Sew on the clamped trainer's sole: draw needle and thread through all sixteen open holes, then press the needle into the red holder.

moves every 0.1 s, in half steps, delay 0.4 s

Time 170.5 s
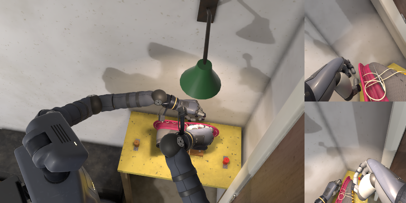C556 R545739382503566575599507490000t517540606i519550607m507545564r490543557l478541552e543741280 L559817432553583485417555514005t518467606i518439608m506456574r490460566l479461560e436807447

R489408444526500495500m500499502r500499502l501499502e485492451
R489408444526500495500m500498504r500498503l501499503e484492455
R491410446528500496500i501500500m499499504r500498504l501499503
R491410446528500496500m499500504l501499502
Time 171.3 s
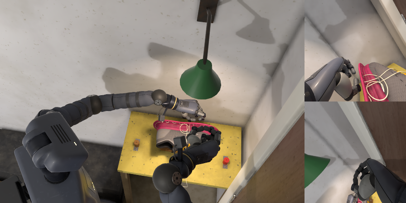C556 R541698358506531595600504492000t517539606i520551607m506544566r490542559l478541553e536737260 L559817432553584485417555514005t518467606i518439608m506456574r490460566l479461560e436807447

R491410446526500495500
R491410446527500498500
R491410448527500498500t501502499i500498500
R491410448526500495500
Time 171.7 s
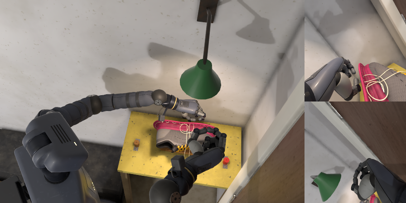C556 R539678346507511599600502493000t517539606i520551607m506544568r490541560l479540554e533735255 L559817432553584485417555514005t518467606i518439608m506456574r490460566l479461560e436807447

R490410447528500493500
R490410447528500496500e492476501
R490408447528500496500e490472503
R490408447526500495500
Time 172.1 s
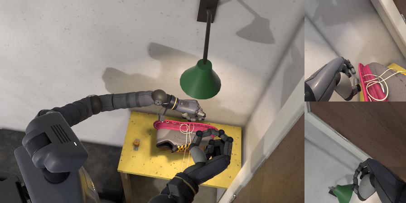C556 R537657334506492599600500494000t517539606i520551607m506544568r490541560l479540554e532731254 L559817432553584485417555514005t518467606i518439608m506456574r490460566l479461560e436807447

R491410448526500495500
R490410450528500496500
R491412448528502496500
R492416451526502495500
